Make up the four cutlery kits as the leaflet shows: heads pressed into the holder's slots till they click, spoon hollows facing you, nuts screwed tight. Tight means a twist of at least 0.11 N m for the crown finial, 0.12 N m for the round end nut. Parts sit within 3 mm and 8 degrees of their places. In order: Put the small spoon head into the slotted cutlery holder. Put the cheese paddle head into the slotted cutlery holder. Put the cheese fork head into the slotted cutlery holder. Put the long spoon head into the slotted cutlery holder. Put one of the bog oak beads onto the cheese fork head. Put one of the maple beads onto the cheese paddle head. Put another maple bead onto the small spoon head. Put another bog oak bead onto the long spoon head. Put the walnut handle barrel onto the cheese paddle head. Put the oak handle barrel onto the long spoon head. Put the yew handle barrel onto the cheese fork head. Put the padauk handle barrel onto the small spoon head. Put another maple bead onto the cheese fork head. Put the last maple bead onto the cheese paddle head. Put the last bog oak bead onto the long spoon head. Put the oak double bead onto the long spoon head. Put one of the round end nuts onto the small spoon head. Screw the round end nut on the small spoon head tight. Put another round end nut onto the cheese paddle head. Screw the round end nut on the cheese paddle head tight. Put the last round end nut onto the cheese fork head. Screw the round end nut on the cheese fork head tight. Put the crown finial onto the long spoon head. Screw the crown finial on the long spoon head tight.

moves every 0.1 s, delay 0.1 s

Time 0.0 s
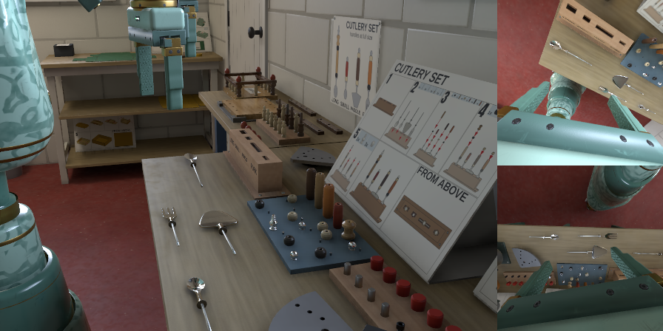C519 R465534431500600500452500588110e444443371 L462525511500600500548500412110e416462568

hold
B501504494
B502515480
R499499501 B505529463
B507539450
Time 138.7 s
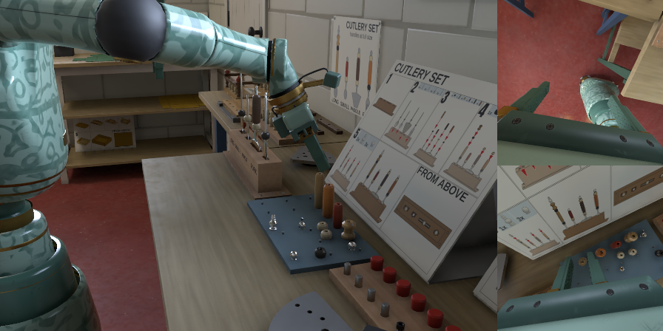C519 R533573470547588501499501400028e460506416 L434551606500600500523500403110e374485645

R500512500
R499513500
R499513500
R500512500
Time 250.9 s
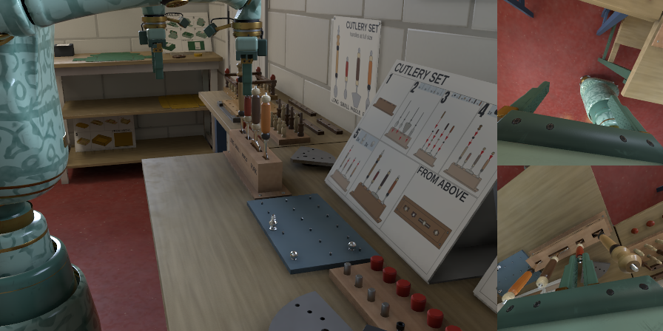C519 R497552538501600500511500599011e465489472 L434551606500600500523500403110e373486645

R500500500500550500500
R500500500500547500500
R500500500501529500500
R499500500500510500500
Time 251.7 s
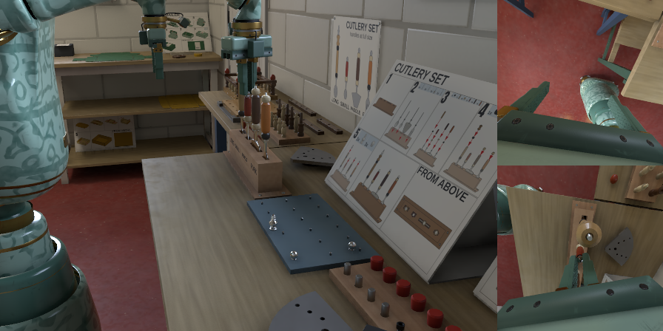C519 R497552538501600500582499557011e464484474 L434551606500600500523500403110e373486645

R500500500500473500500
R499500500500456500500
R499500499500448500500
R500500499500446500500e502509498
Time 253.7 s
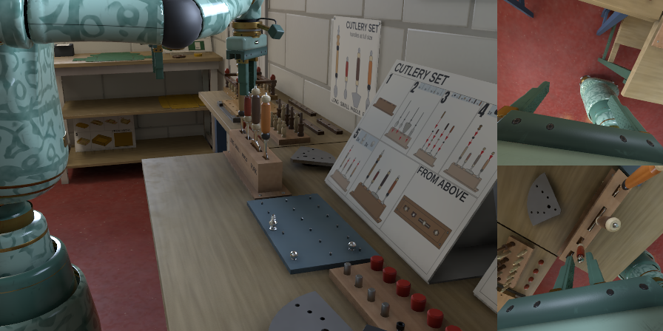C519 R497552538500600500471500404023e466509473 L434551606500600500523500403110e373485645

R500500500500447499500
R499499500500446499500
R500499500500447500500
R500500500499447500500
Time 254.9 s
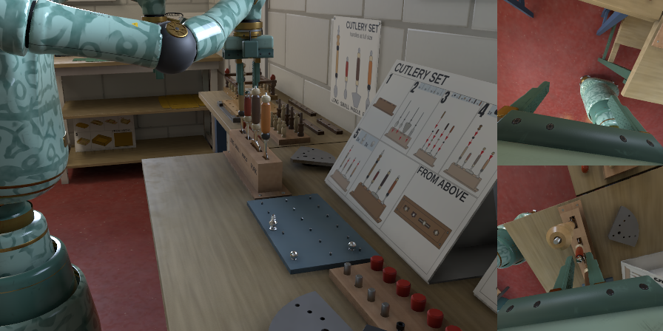C519 R497552538500600500599500516023e463519478 L434551606500600500523500403110e373485645

hold
R500499499500504500477
R500499499500522500500
R500499500500541500500
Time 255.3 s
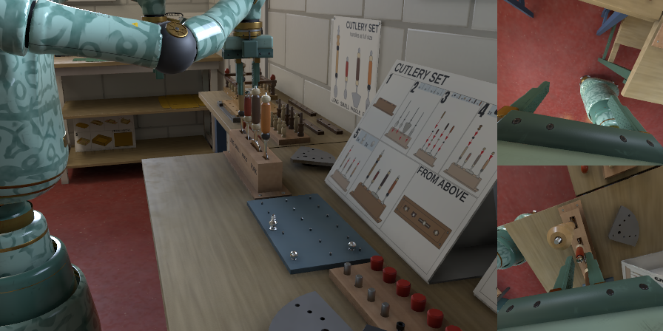C519 R497552538501600500599499514012e463519477 L434551606500600500523500403110e373485645

R500500500500549500500
R500500500501550500500
R499501500501550500500
R499501500500548500500
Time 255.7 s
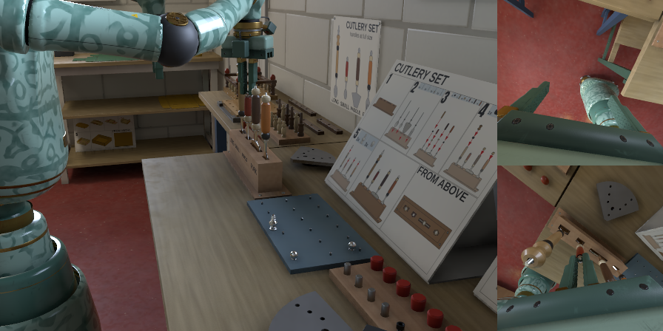C519 R497552538501600500585499448011e464515475 L434551606500600500523500403110e373485645

R499501500500536500500
R500501500500523500500
R500501500501518501500
R499501500501517501500
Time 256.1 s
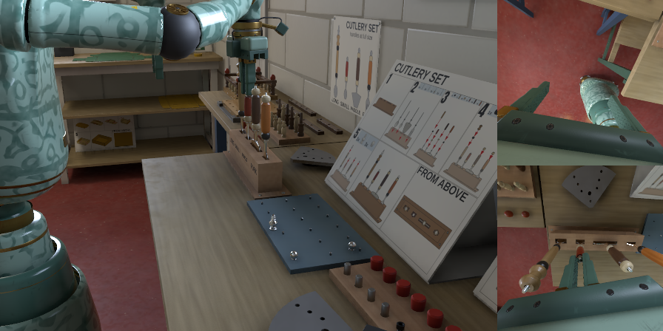C519 R497552538501600500544499410011e465512474 L434551606500600500523500403110e373485645

R499500500500517500500
R500500500500519500500
R500501500501530500500
R499501500501543500500
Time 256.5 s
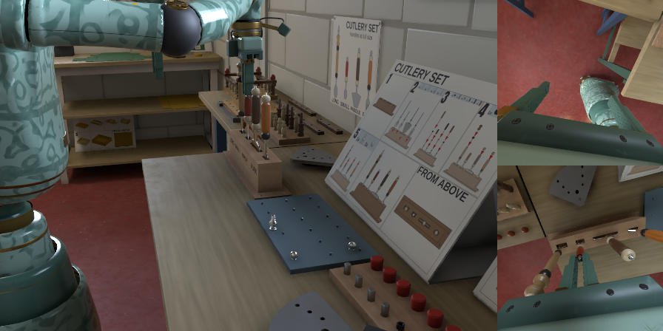C519 R497552538501600500518500402011e466510473 L434551606500600500523500403110e373485645

R499500500500549500500
R500500500500550501500
R500501500501550501500
R500501500501551500500
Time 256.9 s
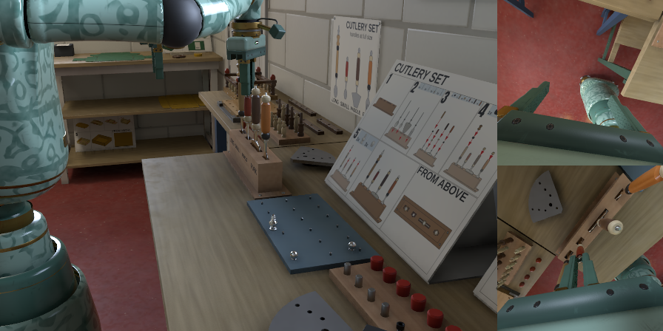C519 R497552538501600500449500414011e466506472 L434551606500600500523500403110e373485645

R499500500500551500500
R500501500500550500500
R500501500500550500500
R500500500500550500500
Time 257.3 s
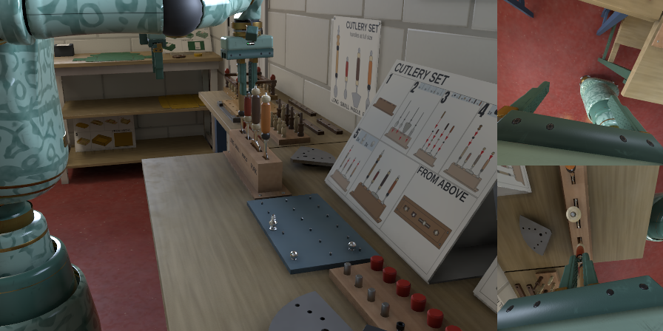C519 R497552538501600500403501474011e467502471 L434551606500600500523500403110e373485645

R500500500501550500500
R500501500501551500500
R499501500500551501500
R499500500500550501500
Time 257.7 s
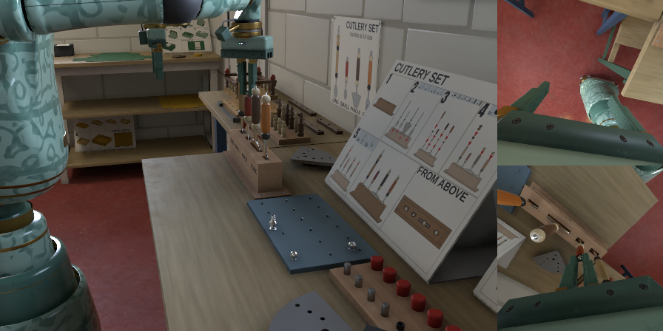C519 R497552538501600500413501550011e467497471 L434551606500600500523500403110e373485645

R499500500500550500500
R500501500501550500500
R500501500501550500500
R500500500500550501500
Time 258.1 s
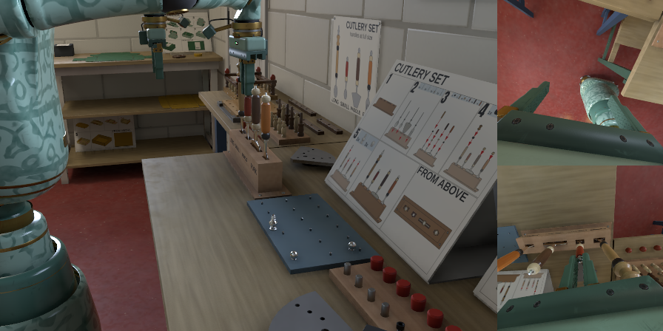C519 R497552538501600500482500598011e466491472 L433551606500600500523500403110e373485645

R500500500500551501500
R499501500501551500500
R499501500500550499500
R500500500500547500500
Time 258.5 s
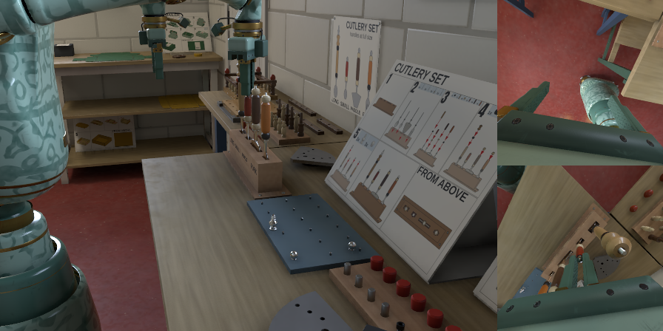C519 R497553538501600500548499588011e465488473 L434551606500600500523500403110e373485645

R500500500500529500500
hold
R500500500500501500500
hold
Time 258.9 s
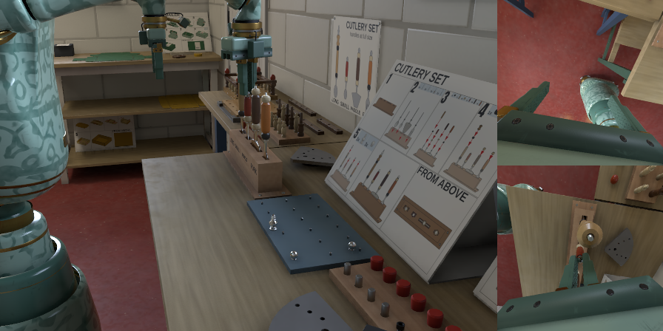C519 R497553538501600500581499558011e464485474 L434551606500600500523500403110e373485645

R500500500500499500512
R500500500500497500500
R500500500500491500500
R499499500500473500500
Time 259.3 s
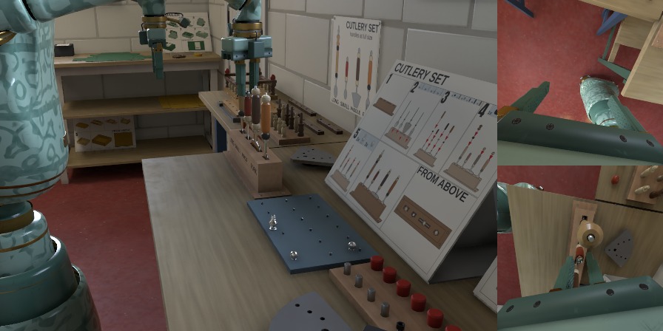C519 R497553538501600500579499561023e464485474 L434551606500600500523500403110e373485645

R499499500500455500500
R500500499500448500500
R500500499500447500500
R499500500500446500500e502510498
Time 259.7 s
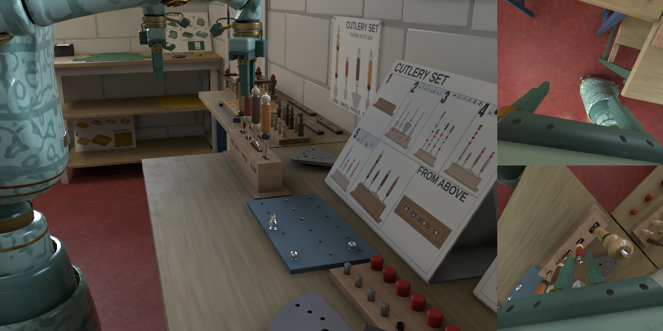C519 R497553538501600500514500599023e466491472 L434551606500600500523500403110e373485645

R499499500500447500500
R500499500500447500500
R500500499500446500500
R500500499500446500500
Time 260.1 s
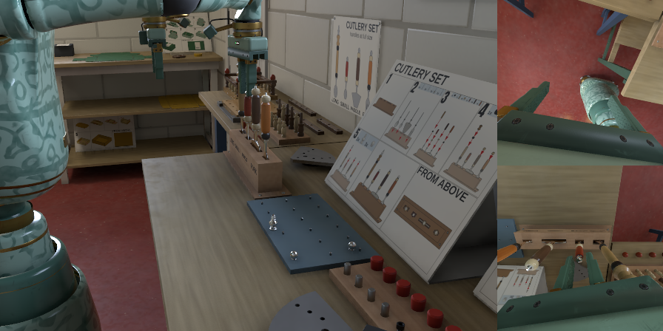C519 R497552538500600500446500584023e466494472 L434551606500600500523500403110e373486645

R500499500500447499500
R499500500500447499500
R499500500499446500500
R500499500499447500500
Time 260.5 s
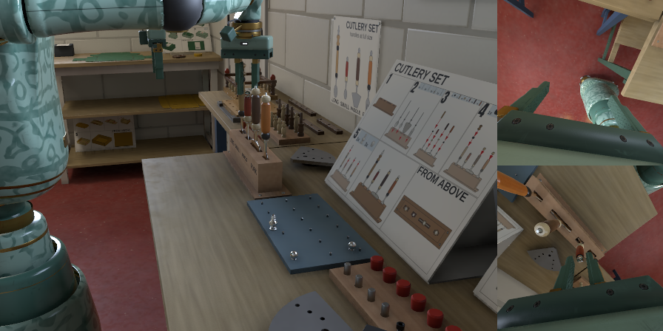C519 R497552538501600500401501516023e467500471 L434551606500600500523500403110e373486645

R500499500500447500500
R499500500500446499500
R499500500500447499500
R500500499500447500500
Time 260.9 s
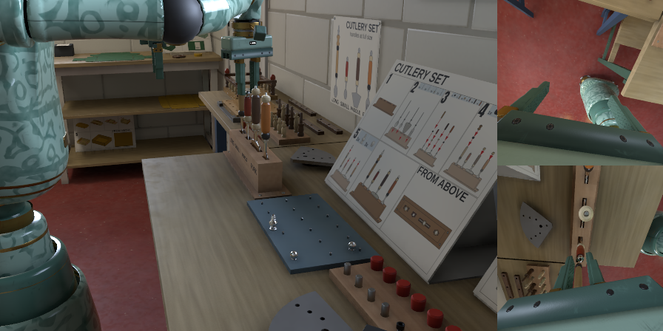C519 R497552538501600500421501439023e467505472 L434551606500600500523500403110e373486645

R500499499500447500500
R500499500500447499500
R499500500499447499500
R499500500499447500500
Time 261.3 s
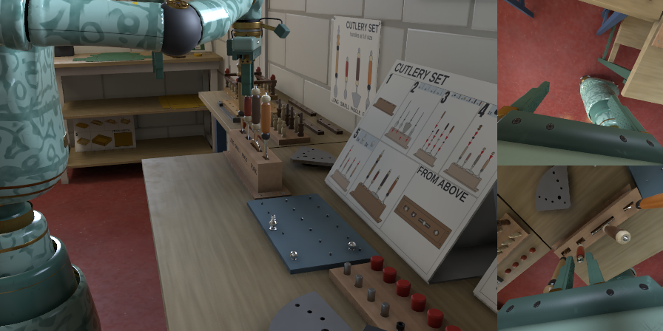C519 R497552538501600500491501400023e466510473 L434551606500600500523500403110e373486645

R500499500500446500500
R500499500500447500500
R499500500500447500500
R499500500500447499500
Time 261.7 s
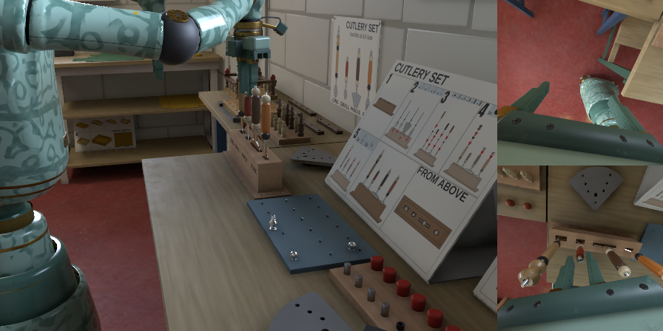C519 R497552538500600500567500425023e465514475 L434551606500600500523500403110e373486645

R500499500500447499500
R500499500499446500500
R500499500499450500500
R500500500500470500500
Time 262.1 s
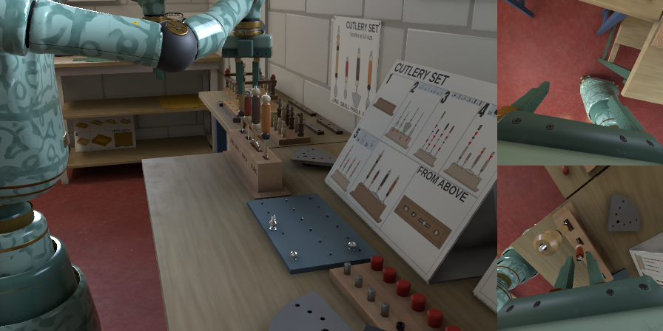C519 R497552538501600500600499506023e463519478 L434551606500600500523500403110e373486645

R500500499500490500500
hold
hold
R499499500500504500477
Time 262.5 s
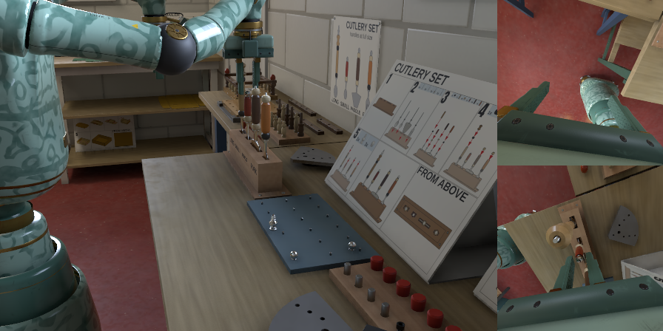C519 R497552538501600500599499515023e463520478 L434551606500600500523500403110e373486645

R499499500500523500500
R499499500501543500500
R500500499501552500500
R500500499500554500500
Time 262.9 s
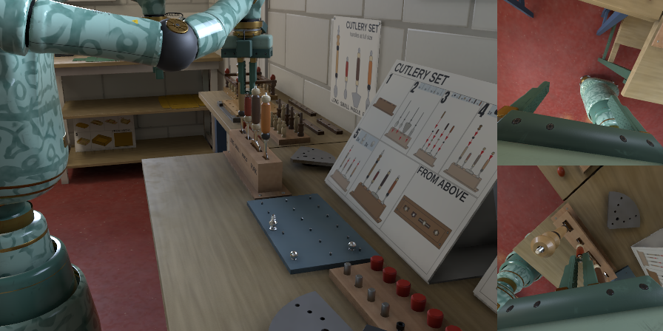C519 R497552538501600501596500471011e463518476 L434551606500600500523500403110e373486645

R500501500500555500500
R500502500500554500500
R500502500500553500500
R500501500501554500500
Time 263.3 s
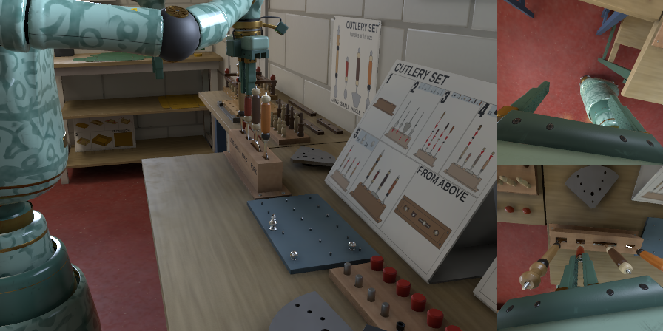C519 R497552538501600500543499410011e465513474 L433551606500600500523500403110e373486645

R499501500501554500500
R499501500501554501500
R499501500501554501500
R500501500500554500500
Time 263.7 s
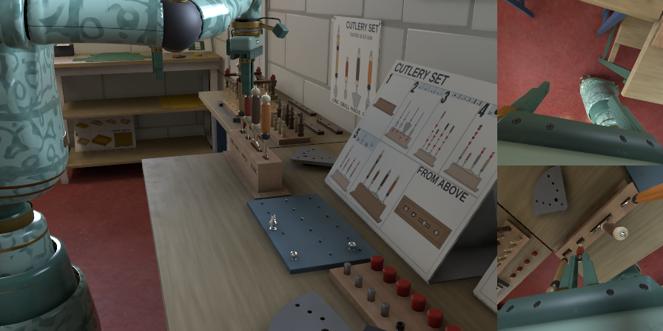C519 R497552538501600501462501407011e466508472 L434551606500600500523500403110e373486645

R500501500500554500500
R500501500500554500500
R500501500500554500500
R500501500500554500500
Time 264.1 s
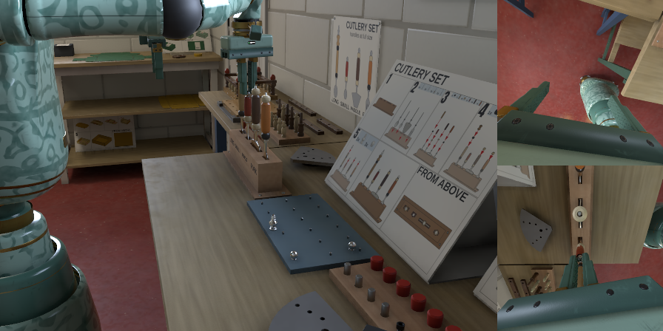C519 R497552538501600500406501465011e467503472 L434551606500600500523500403110e373486645

R499501500501554500500
R499500500501554501500
R499501500500554501500
R499501500500554501500
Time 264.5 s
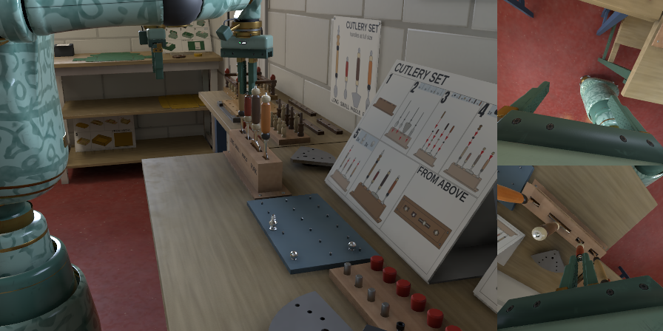C519 R497552538501600500411501546011e467498471 L434551606500600500523500403110e373486645

R499501500501554500500
R500500500501554500500
R500501500500553501500
R500501500500553501500
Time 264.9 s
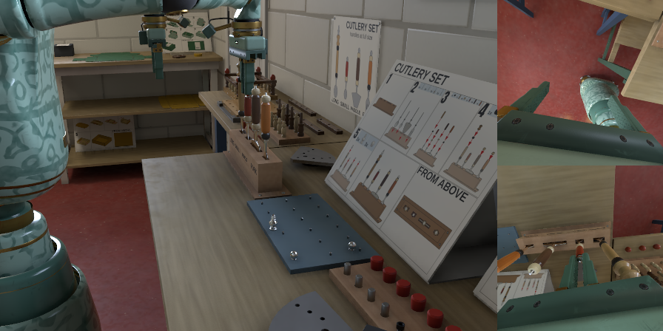C519 R497552538501600500474500597011e466493471 L434551606500600500523500403110e373486645

R500501500500554500500
R500500500500554500500
R499500500500553500500
R499501500500550500500
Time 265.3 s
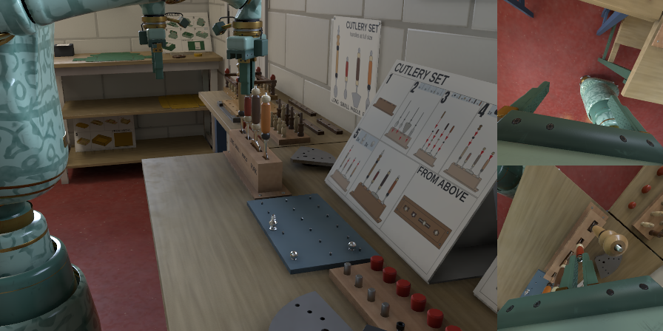C519 R497552538500600500554500584011e465488473 L434551606500600500523500403110e373486645

R500501500500531500500
hold
R500501500500501500500
hold
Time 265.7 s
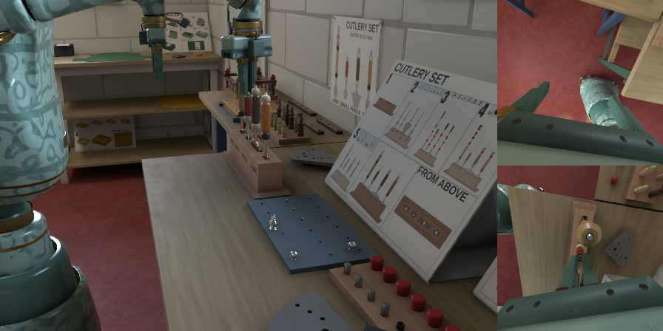C519 R497552538501600500581500558011e464485474 L434551606500600500523500403110e373486645

R500500500500500500500
hold
hold
hold
R500500500500500500500
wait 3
R500500500500499500512
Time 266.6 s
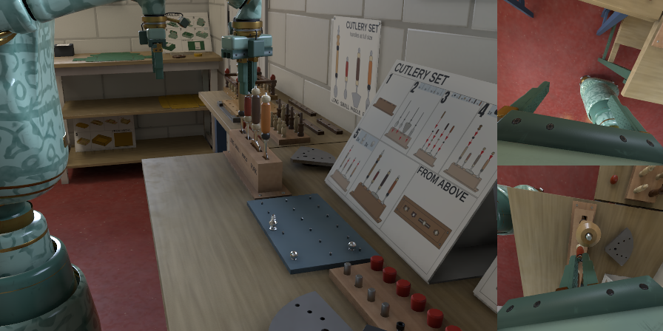C519 R497552538500600500582500558011e464485474 L434551606500600500523500403110e373486645

R500500500500497500500
R499500500500490499500
R499500499500472499500
R499500499500455500500
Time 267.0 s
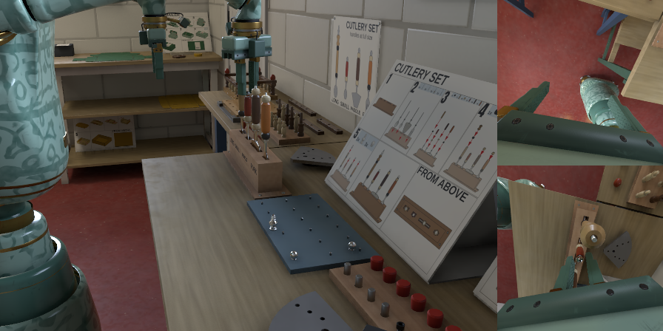C519 R497552538501600500573499568023e465485474 L434551606500600500523500403110e373486645

R500500500500449500500
R500500500500447500500
R500500500500447500500
R500500499500446500500
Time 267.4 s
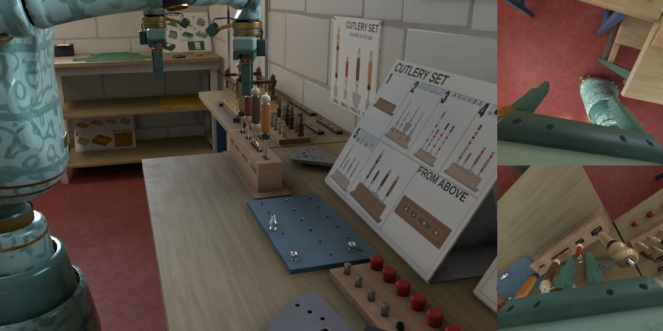C519 R497552538501600500504500600023e466491472 L434551606500600500523500403110e373486645

R500500499500446500500
R499500500500447500500e501509500
R499499500500447499500
R499499500500447499500
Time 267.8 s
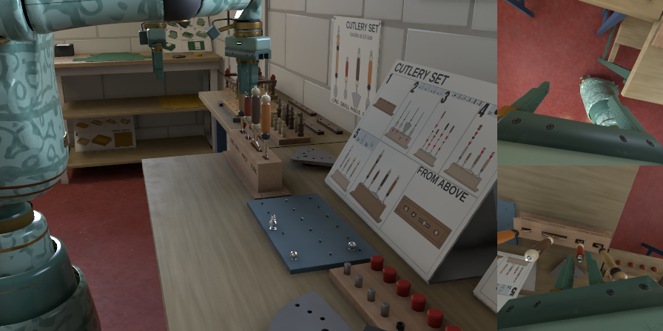C519 R497552538501600500429500571023e467496471 L434551606500600500523500403110e373486645

R500500500499446500500
R500501500499447500500
R500500500500446500500
R499499499500447500500
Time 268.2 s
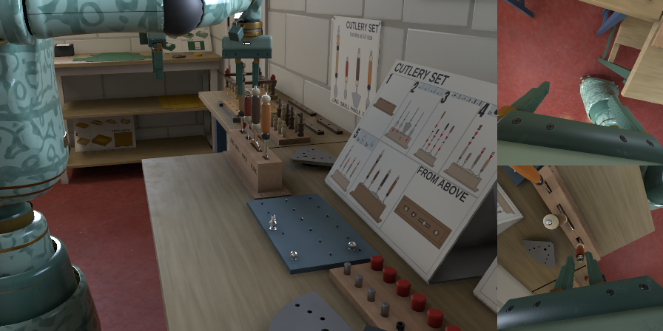C519 R497552538500600500400500496023e467502472 L434551606500600500523500403110e373486645

R499500499500447499500
R500500500500447499500
R500500500499447500500
R500500500499446500500
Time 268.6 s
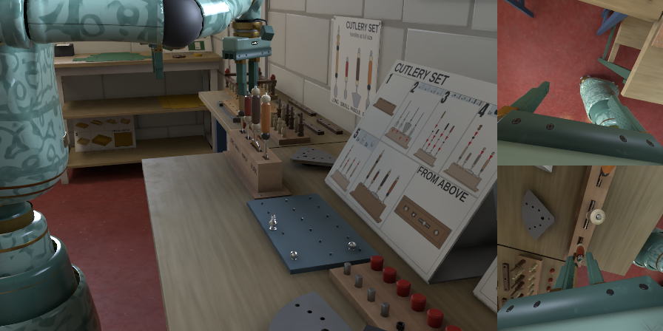C519 R497552538501600500435501424023e466507472 L434551606500600500523500403110e373486645

R500499500500447499500
R499499500500447500500
R499500500500446500500
R499500500500447500500
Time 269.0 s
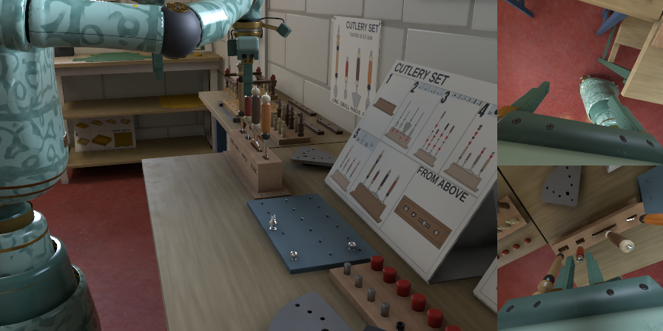C519 R497552538500600500511500401023e466511474 L434551606500600500523500403110e373486645

R500499500500447499500
R500500500500447499500
R499500500500446500500
R500499500499447500500
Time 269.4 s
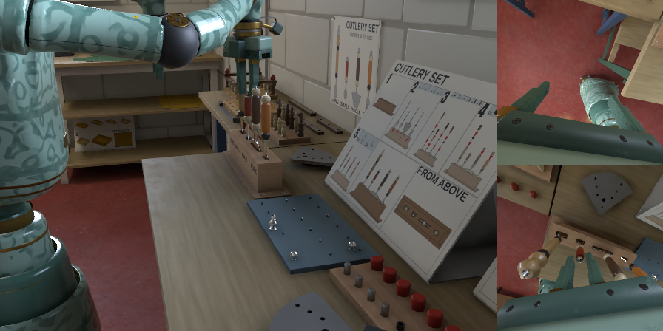C519 R497552538501600500581500441023e464516475 L434551606500600500523500403110e373486645

R500500500499447500500
R499500500500450500500
R500500499500469500500
hold
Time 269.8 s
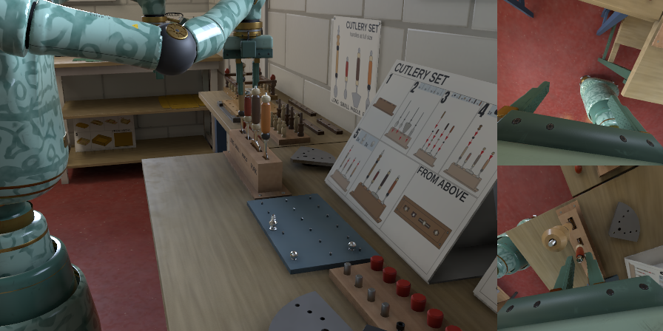C519 R497552538500600500599500512023e463520478 L434551606500600500523500403110e373486645

hold
hold
R499499500500512500478
R499499500500532500500
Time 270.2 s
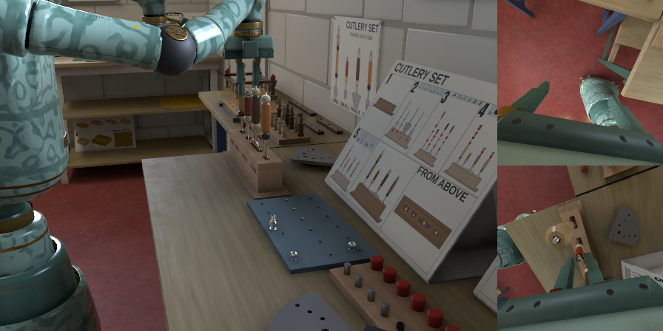C519 R497552538500600500599500513023e463520478 L434551606500600500523500403110e373486645

R499499500500546500500
R500500499501550500500
R500499499501550499500
R499499500500551500500
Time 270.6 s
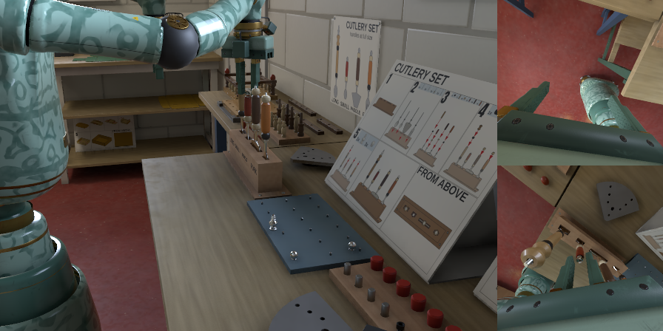C519 R497552538501600500585499447023e464517476 L434551606500600500523500403110e373486645

R499499500500550500500
R499500500501550500500
R499500500501550500500
R499500500501550501500
